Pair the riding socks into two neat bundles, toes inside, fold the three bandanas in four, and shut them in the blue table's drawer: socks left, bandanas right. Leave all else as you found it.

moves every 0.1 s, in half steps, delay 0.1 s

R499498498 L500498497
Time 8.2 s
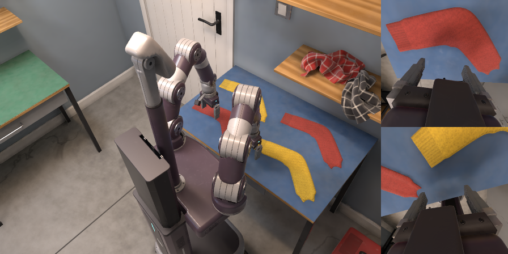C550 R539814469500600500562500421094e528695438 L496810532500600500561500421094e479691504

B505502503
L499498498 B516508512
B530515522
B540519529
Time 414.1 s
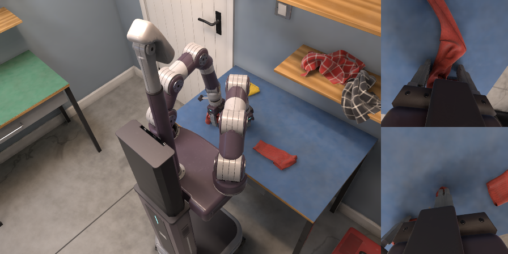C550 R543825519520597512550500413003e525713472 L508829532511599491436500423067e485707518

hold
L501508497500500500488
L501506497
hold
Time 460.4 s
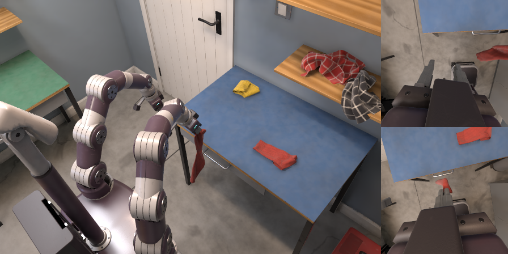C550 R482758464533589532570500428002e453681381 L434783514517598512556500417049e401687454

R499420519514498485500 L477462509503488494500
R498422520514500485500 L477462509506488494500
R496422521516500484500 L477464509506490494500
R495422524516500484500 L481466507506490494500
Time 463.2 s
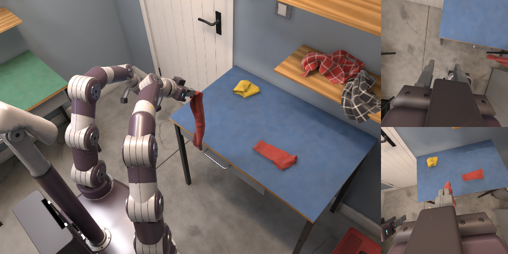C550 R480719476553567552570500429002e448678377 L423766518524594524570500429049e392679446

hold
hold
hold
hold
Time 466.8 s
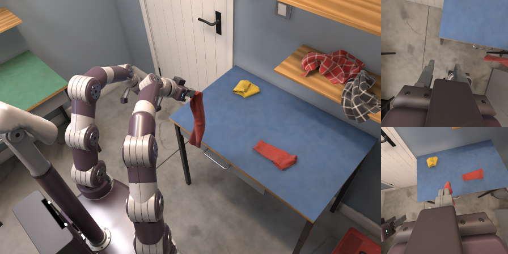C550 R480719476553567552570500429002e448678377 L423766519524594524570500429049e392679446

hold
hold
hold
hold
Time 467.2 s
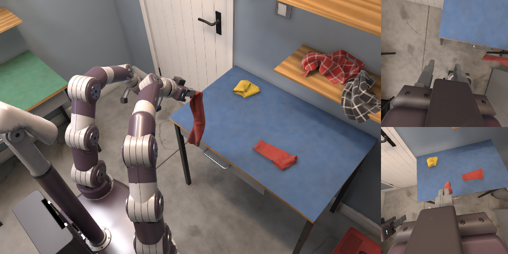C550 R480719476553567552570500429002e448678377 L423766519524594524570500429049e392679446

L481502495498496501500
L460506491497494502500
L439510487495492503500
L425514486492488507500
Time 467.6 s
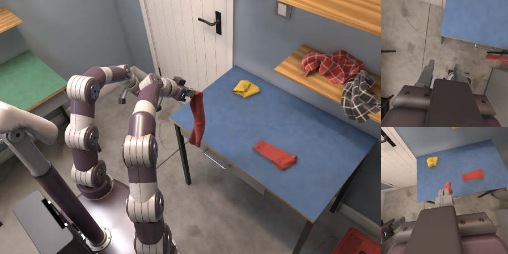C550 R480719476553567552570500429002e448678377 L419767518523594524572500431049e391679445

L420514487492488507500
L419514485492488507500
L417516486492488507500
L416516484492486507500
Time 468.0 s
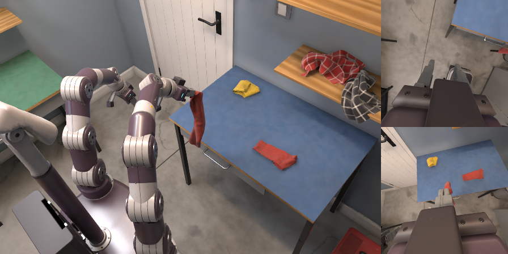C550 R480719476553567552570500429002e448678377 L400771515517597520578499438049e384679445

L416516484492486507500
L419514485491488508500
L425514486492490507500
L433512488494490506500
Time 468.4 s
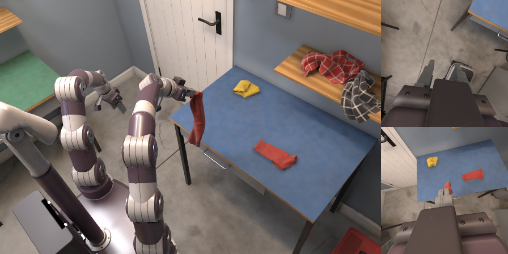C550 R480719476553567552570500429002e448678377 L382775512511598515584499446049e378679446

L450508490494492506500
L465504493496494505500
L484502496
hold
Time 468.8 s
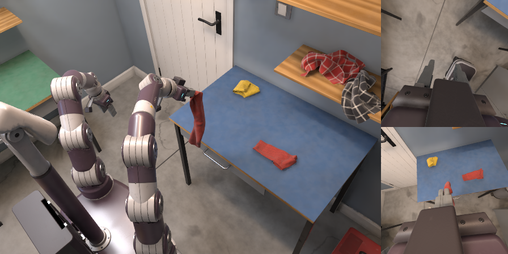C550 R480719476553567552570500429002e448678377 L373777511508599512586499450049e376680447

L501498497501500502500
hold
hold
hold
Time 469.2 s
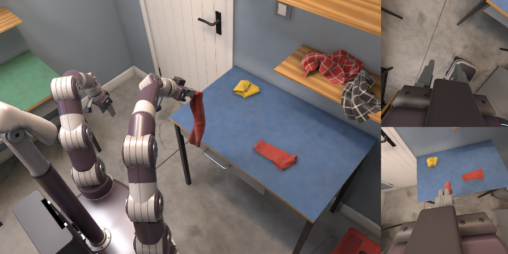C550 R480719476553567552570500429002e448678377 L373777511507599512587500450049e376680447

B506501500
B515503500
B526505501
B537507501
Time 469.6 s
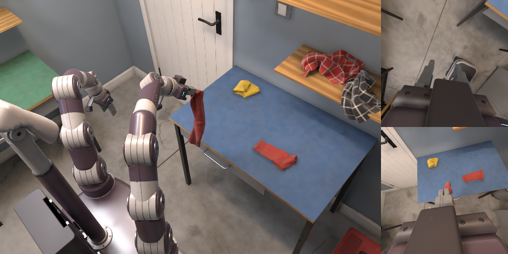C550 R483719480553567552570500429002e451678382 L375777515507599512587500450049e379680452

B546508501
L504500502 B553510501
B558511501
B563512501
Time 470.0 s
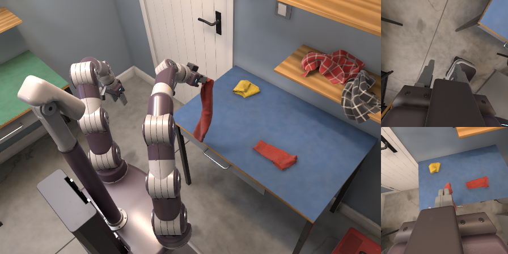C550 R494719497553567552570500429002e460678395 L386777531507599512587500450049e388680466

B565512501
B565512501
B563511501
B559511501
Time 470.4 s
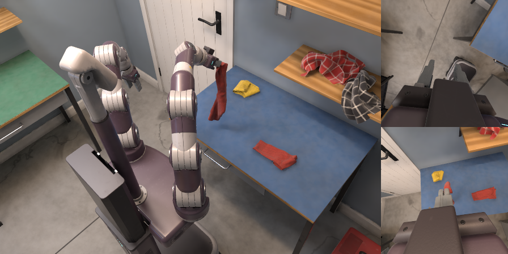C550 R512719524553567552571500429002e480678424 L405777558507599512587500451049e408680494

B553510501
B546509501
B538507501
B528505501
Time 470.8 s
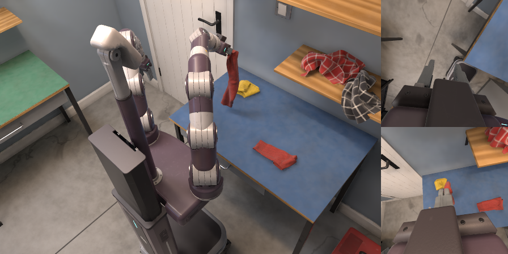C550 R524719542552567552571500429002e492678441 L416777575507599512587500451049e420680511

B517503500
hold
hold
hold
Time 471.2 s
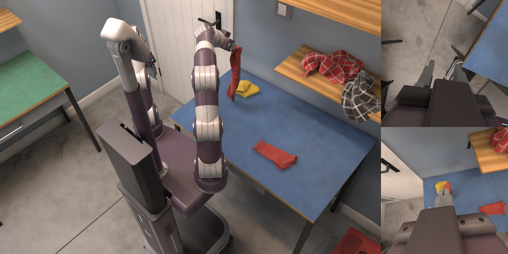C550 R526719545552567553571500429002e495678445 L418777578507599512587500451049e422680515

hold
hold
R503500501
hold
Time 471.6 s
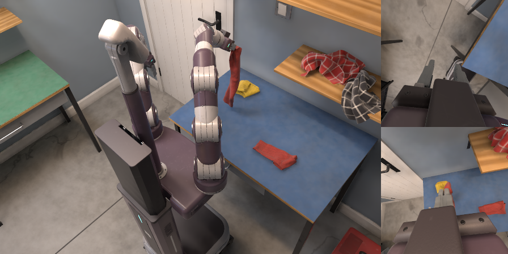C550 R526719545552567553571500429002e495678445 L418777578507599512587500451049e422680515

hold
hold
hold
hold
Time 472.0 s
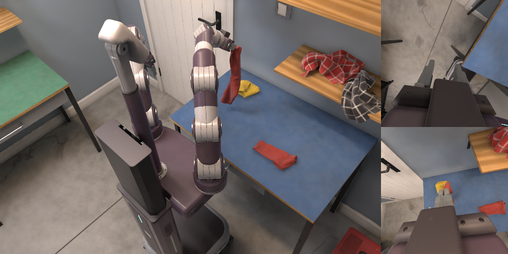C550 R526719545552567553571500429002e495678445 L418777578507599512587500451049e422680515

hold
hold
hold
R500498496
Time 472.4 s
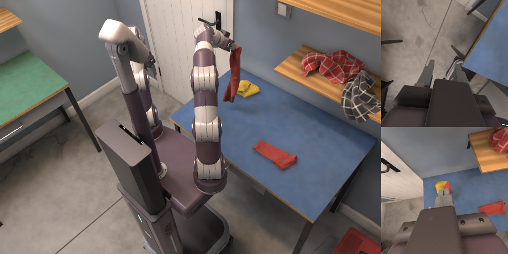C550 R526719545552567553571500429002e495678445 L418777578507599512587500451049e422680515

hold
hold
hold
hold
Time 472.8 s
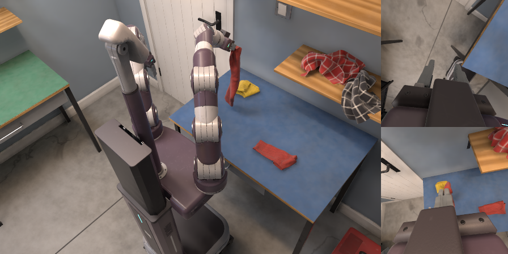C550 R526719545552567553571500429002e495678445 L418777578507599512587500451049e422680515

hold
hold
hold
hold
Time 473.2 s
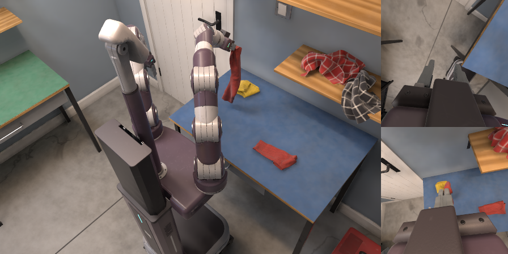C550 R526719545552567553571500429002e495678445 L418777578507599512587500451049e422680515

hold
hold
hold
hold
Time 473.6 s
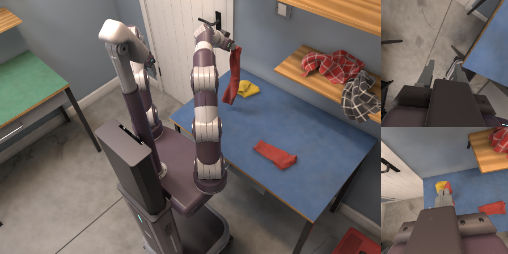C550 R526719545552567553571500429002e495678445 L418777578507599512587500451049e422680515

hold
hold
hold
hold
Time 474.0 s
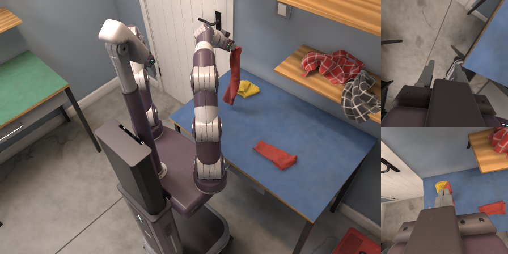C550 R526719545552567553571500429002e495678445 L418777578507599512587500451049e422680515

hold
hold
hold
hold
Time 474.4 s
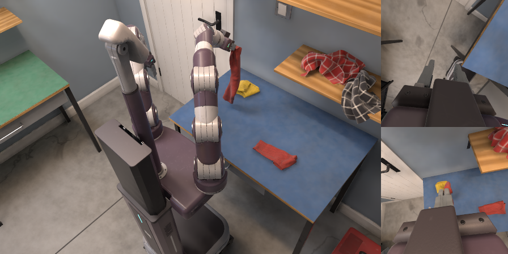C550 R526719545552567553571500429002e495678445 L418777578507599512587500451049e422680515

hold
hold
hold
hold
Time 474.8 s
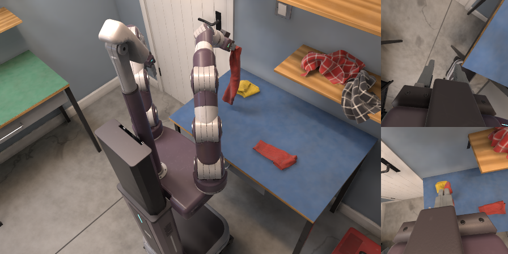C550 R526719545552567553571500429002e495678445 L418777578507599512587500451049e422680515

hold
hold
hold
hold
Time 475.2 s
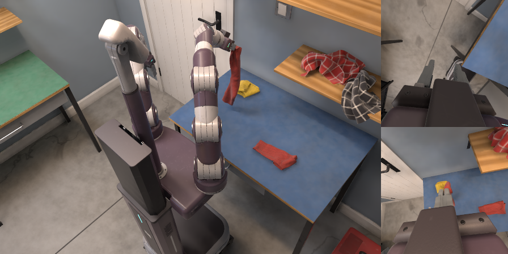C550 R526719545552567553571500429002e495678445 L418777578507599512587500451049e422680515

hold
hold
hold
hold
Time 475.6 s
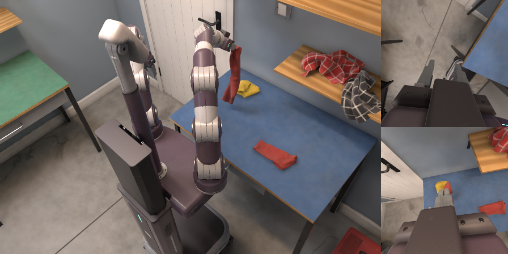C550 R526719545552567553571500429002e495678445 L418777578507599512587500451049e422680515

hold
hold
hold
hold
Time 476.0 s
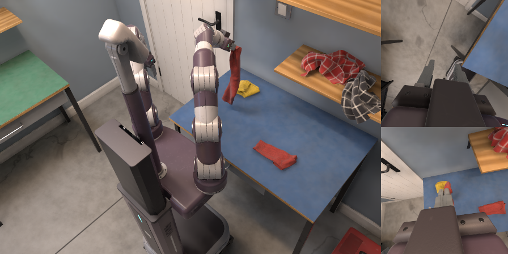C550 R526719545552567553571500429002e495678445 L418777578507599512587500451049e422680515

hold
hold
hold
R479498516502494499500
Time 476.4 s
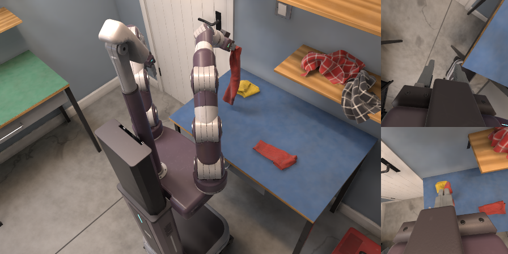C550 R526719545552567553571500429002e495678445 L418777578507599512587500451049e422680515

R459498537502486499500
R442500556502480499500
R432502567503476498500
R431504565506474499500
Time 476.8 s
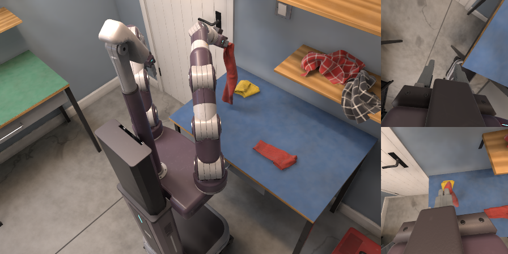C550 R514720557546566559579500439002e492682453 L418777578507599512587500451049e422680515

R437506559506472499500
R446506550505472497500 L500496496
R455508542506472499500
R465510532504472500500
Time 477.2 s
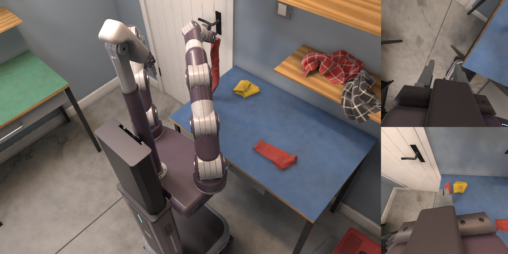C550 R502722568534564569590500456002e489687459 L418777578507599512587500451049e422680515

R474514522503474498500
R484522509500480500500
R493532500497488502500
R501550495493498504500
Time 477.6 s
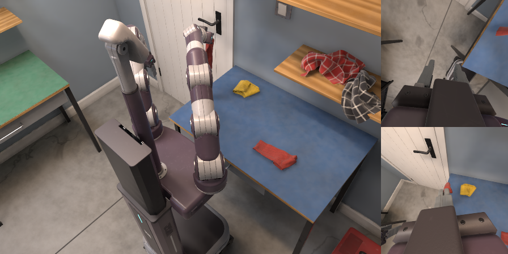C550 R498727572524564573595500469002e490688460 L418777578507599512587500451049e422680515

R507566492489504504500
R509572488487506505500
R512570484487508505500
R516564479487508505500
